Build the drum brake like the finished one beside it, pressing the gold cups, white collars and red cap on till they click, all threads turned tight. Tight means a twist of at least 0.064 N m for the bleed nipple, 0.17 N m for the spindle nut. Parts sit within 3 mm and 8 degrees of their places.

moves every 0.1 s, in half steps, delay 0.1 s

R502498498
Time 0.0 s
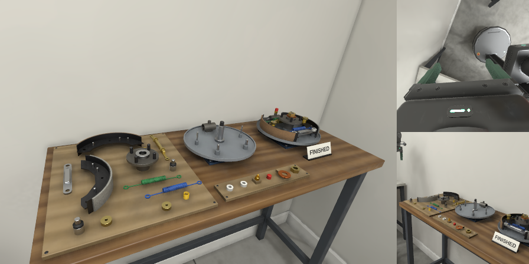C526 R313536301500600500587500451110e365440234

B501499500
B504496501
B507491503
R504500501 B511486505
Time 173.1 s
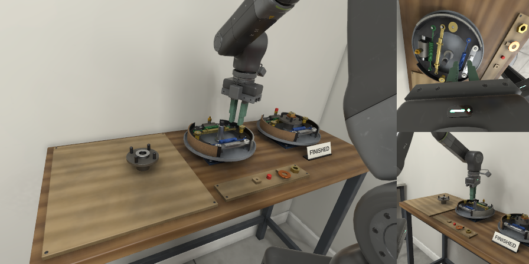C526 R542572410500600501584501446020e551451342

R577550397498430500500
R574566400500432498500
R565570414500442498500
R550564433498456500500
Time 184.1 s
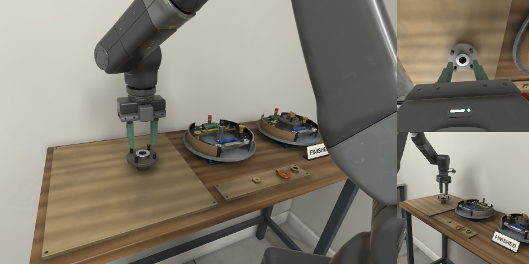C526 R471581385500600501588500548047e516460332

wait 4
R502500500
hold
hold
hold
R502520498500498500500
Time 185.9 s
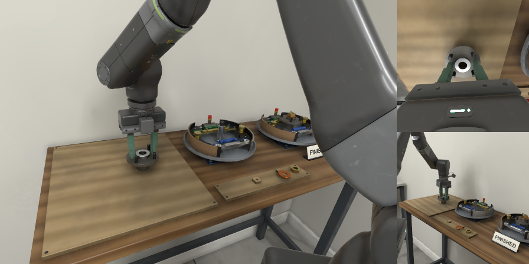C526 R471588385500600500587500549047e513463334

hold
R502498498500500500463
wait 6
R504486499
R507468504
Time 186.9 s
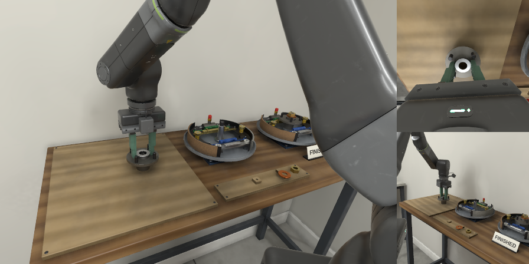C526 R472587385500600500587500549037e513463334

R525436516
R546406531
R574396552500502500500
R597404567
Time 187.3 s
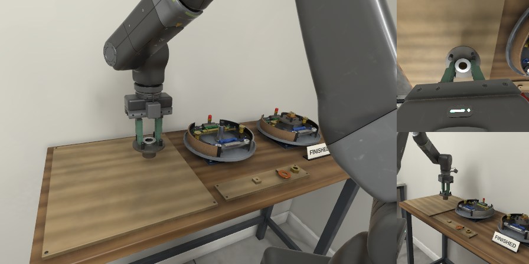C526 R481570392500600500587500548037e524455332

R610430574500502500500
R612458577502504500500
R611480579
R612490577500502500500
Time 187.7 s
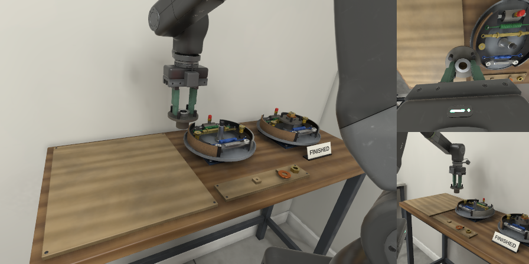C526 R503561407500600500588500547037e537452337

R609496572
R598498565
R569498547502502498500
R541498528
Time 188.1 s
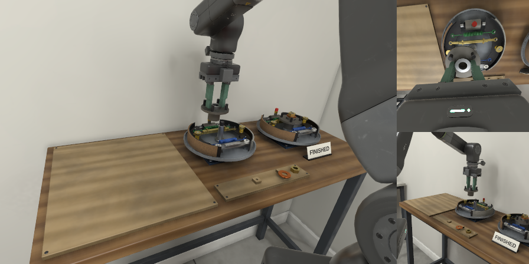C526 R525560422499600500589501546037e545454345

R518504510
R508508502500500500500
R502506498
hold
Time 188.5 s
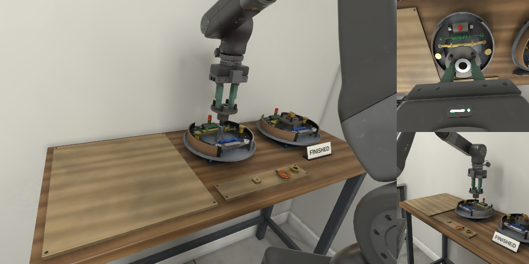C526 R528562425500600500589500545037e545455347

hold
hold
hold
R501494496
hold
R501494496
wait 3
R503496497498500500500
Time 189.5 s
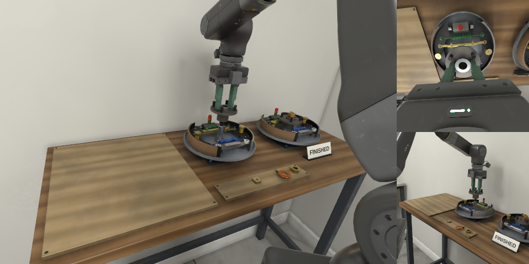C526 R528562424500600500589500545037e545455347

R503500497
R502504498
R502506498
R502506498
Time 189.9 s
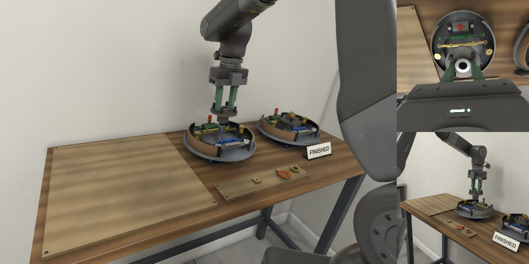C526 R528564424500600499589500545037e545456348

R503506497
R501506496
R501506496
R500506498
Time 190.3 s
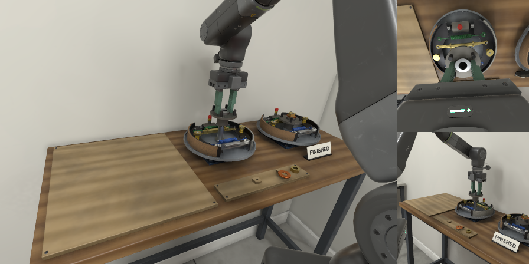C526 R528567424500600499589500545037e544456349

R502506498
R502506498
R503506497
R503506497
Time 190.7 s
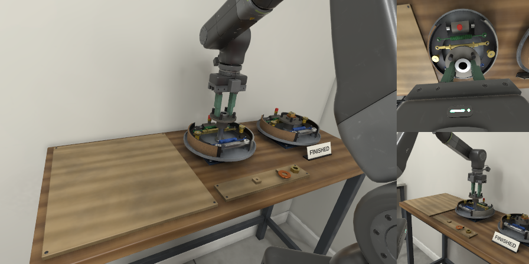C526 R528570424500600499589500545037e544457350

R500506498
R500506498
R500504498
R502504498
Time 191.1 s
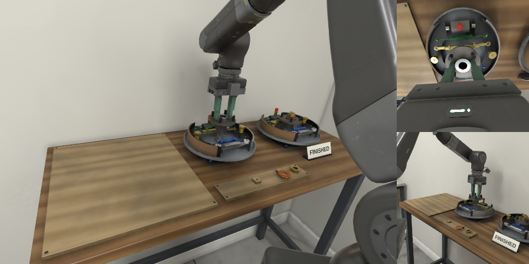C526 R528572424500600499589500545037e543458351

R502506498
R503508497
R501506496
R500506498
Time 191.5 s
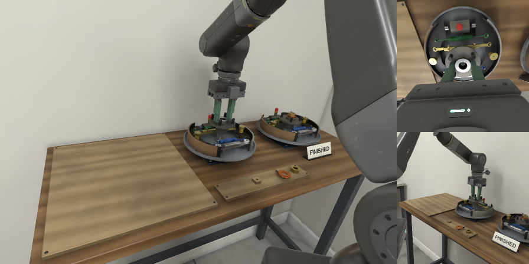C526 R528574424500600499589500545037e543459352

R502506498
R503506497
R503506497
R501506496
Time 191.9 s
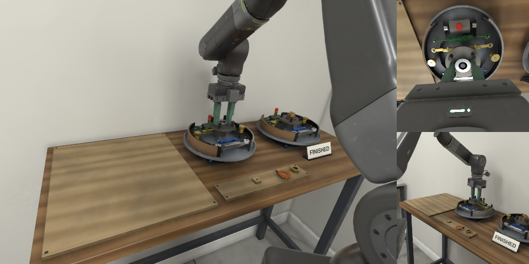C526 R528577424500600500589500545037e542460353

R501506496
R502506498
R502506498
R503506497
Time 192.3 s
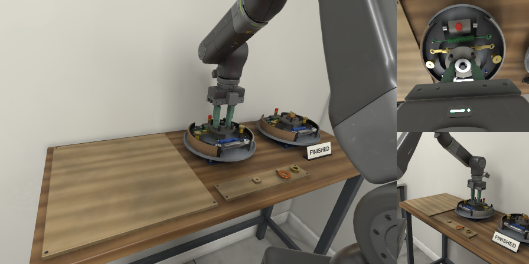C526 R528579424500600499589500545037e542461354

R501502496
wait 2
R503498497500500500510
R503498497500500500508
hold
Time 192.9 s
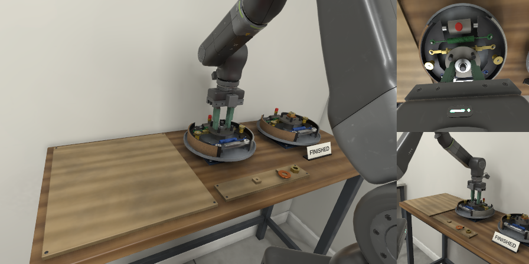C526 R528580424500600500589500545037e542461355

hold
hold
hold
hold
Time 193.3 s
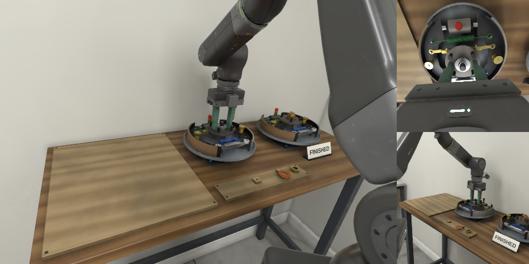C526 R528580424500600499589500545045e542461355

hold
R503486497
R508470494
R523452481500498500500
R541446464500496500500
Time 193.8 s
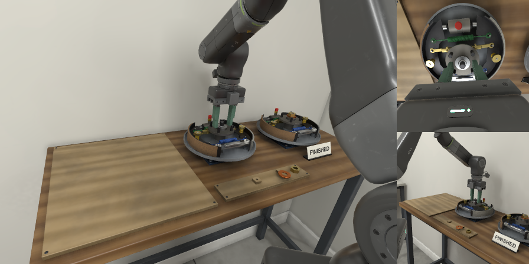C526 R529576423500600499589500546045e544458351

R568462444500494500500
R588488428500492500500
R598512420500490500500
R601528416500490500500
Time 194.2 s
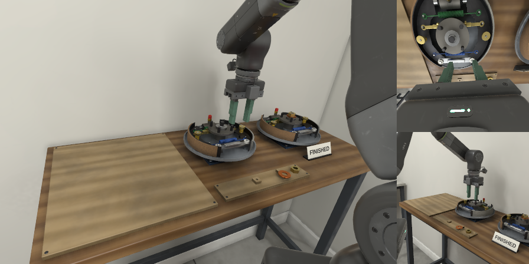C526 R548571408500600500586500551045e554449340

R603550417500490498500
R599566418500490498500
R582572430500492498500
R563566449500494500500
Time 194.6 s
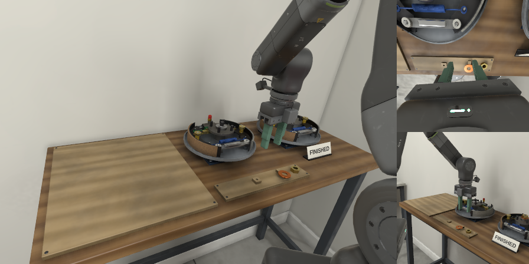C526 R568584391500600500582499557045e561448340

R538546470
R516524485
R503508495500500498500
hold
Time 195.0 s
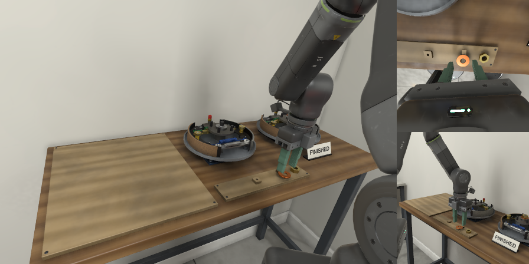C526 R574591387500600500581500558045e563451345

hold
hold
hold
R500500500
hold
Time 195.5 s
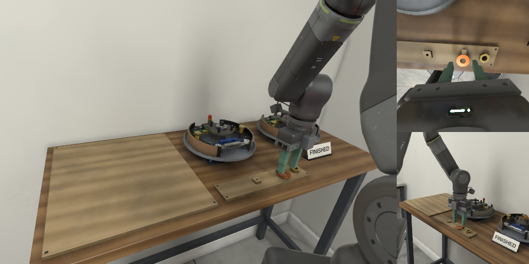C526 R573591387501600500581499558045e563451345

hold
hold
R500514498
R500526500500498500500
R500522500
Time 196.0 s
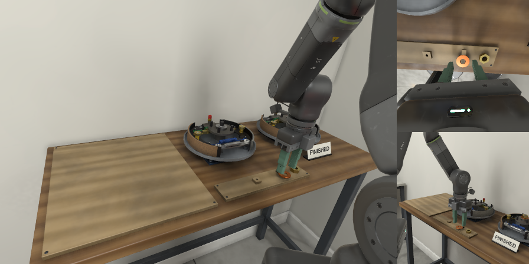C526 R573594387501600500581499559045e562453348

R500512498
hold
R500500498
R500498498500500500460
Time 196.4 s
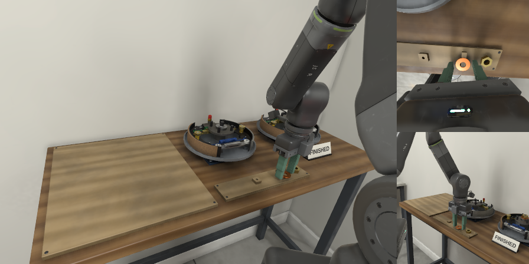C526 R573596387501600500581499559045e562454350

R500498498500500500460
R500498498500500500460
hold
R500500500500500500490
R500500500500500500490
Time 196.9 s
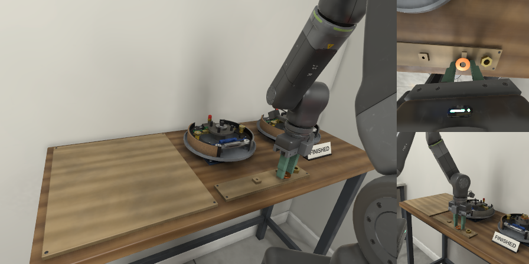C526 R573596387501600500581499559034e562454350

R500500498500500500490
hold
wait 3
R500488498
R498472502
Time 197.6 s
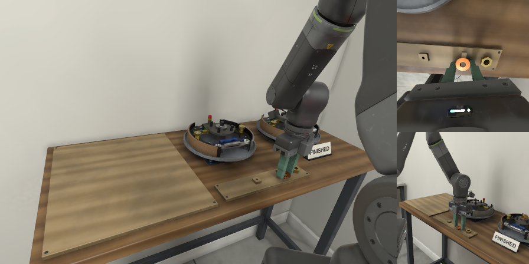C526 R573595387501600500581500559034e562453349

R488446509500502500500
R470422522
R445412543500506500500
R423416560500508500500
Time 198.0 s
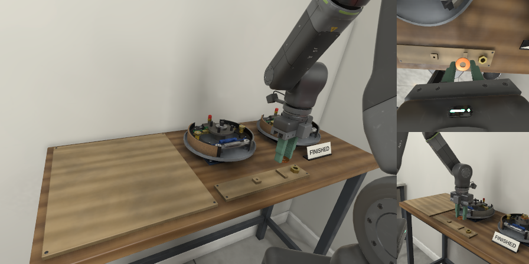C526 R567580392501600500582499557034e561447338

R410438572500508502500
R402462578500510502500
R402484580502510502500
R402496578502510502500
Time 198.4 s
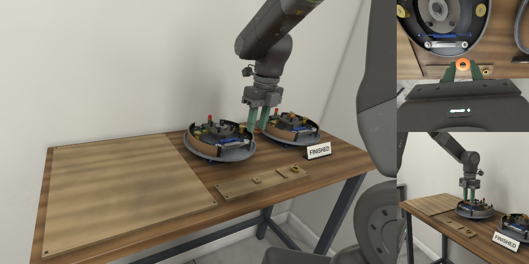C526 R546570410501600499586500551034e553450341

R410500570502510502500
R425500559502508500500
R450498540
R473498520500502502500
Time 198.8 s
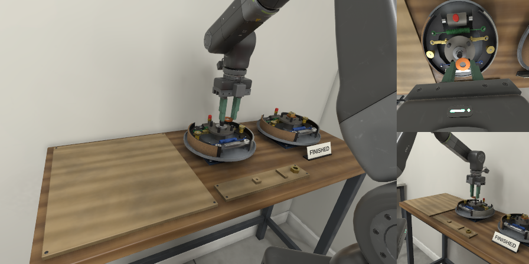C526 R529571424501600500589500546034e544457350

R490500506500502502500
hold
R502506498
R502510498
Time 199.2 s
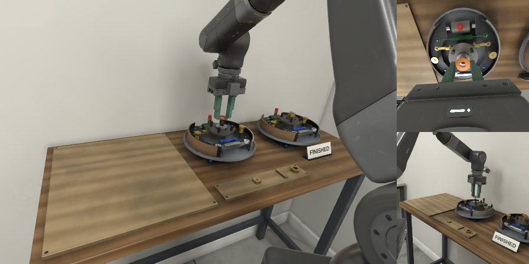C526 R528571424500600500589500545034e543458351

R502508498
hold
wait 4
R503498497
hold
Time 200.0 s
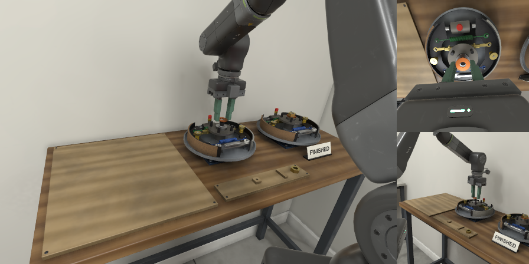C526 R528573424500600500589500545034e543459352

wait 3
R502500498
R502504498
R502508498
R501508496
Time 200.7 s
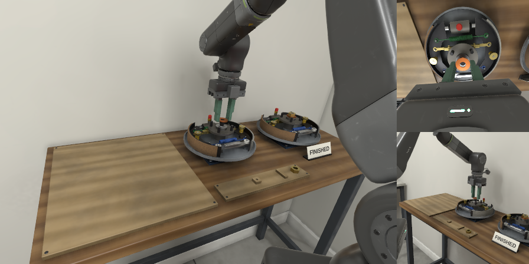C526 R528574424500600499589500545034e543459352

R501508496
R500508498
R502510498
R502510498
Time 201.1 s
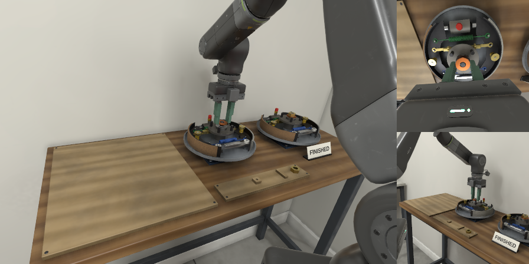C526 R528576424500600500589500545034e542460353

R502508498
R500504498
hold
hold
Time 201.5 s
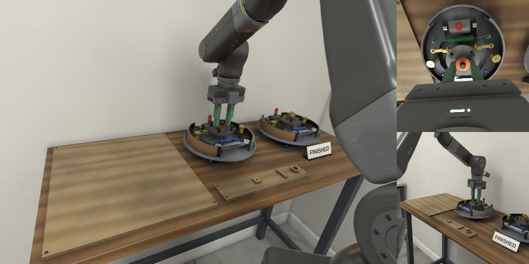C526 R528578424500600500589500545034e542460354

hold
R503500497500500500510
R503500497500500500507
hold
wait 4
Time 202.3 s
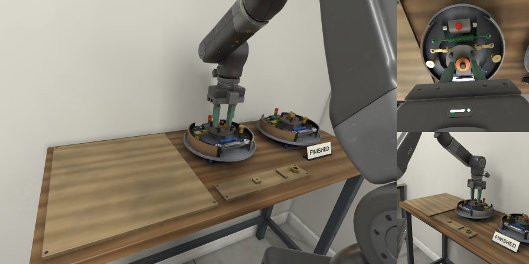C526 R528578424500600499589500545041e542461354

hold
R503484497500498500500
R510470494500496500500
R531466482500486500500
R558472470500472500494
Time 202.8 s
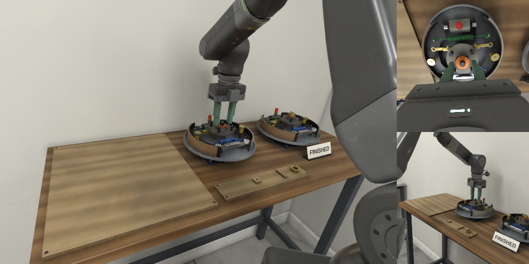C526 R530574423500600499588500548041e545458351

R588482456500454500500
R611494445500442500500
R623506438500436500500
R625520436500434500500
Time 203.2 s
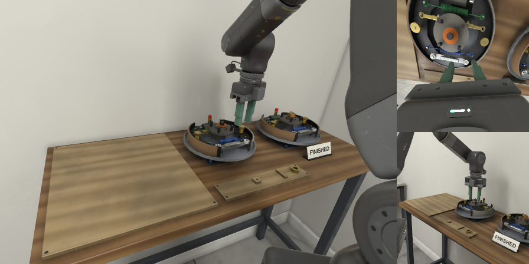C526 R550571413500600500565500576035e556451343

R623544438500434500500
R619564439500436498500
R602574447500446498500
R579572461500458498500
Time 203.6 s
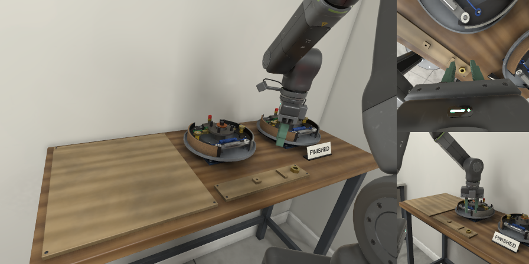C526 R576582400500600500521500598035e566451346

R546552478500474498500
R519528490500490500500
R503510495500498500500
hold
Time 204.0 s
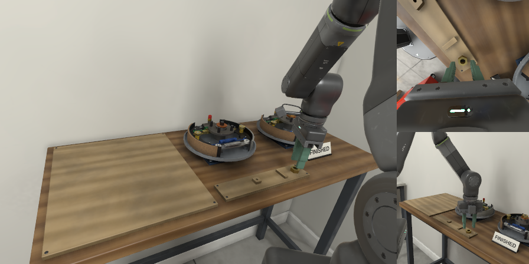C526 R585592395500600500505500600035e569454351

hold
R500498498
R500502498
R500512498
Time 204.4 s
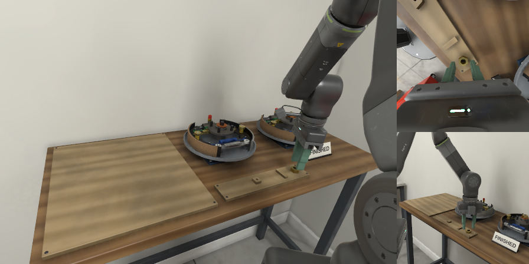C526 R585592395500600500505500600035e569454351

R500522500
R500520500500498500500
R500512498
R500504498
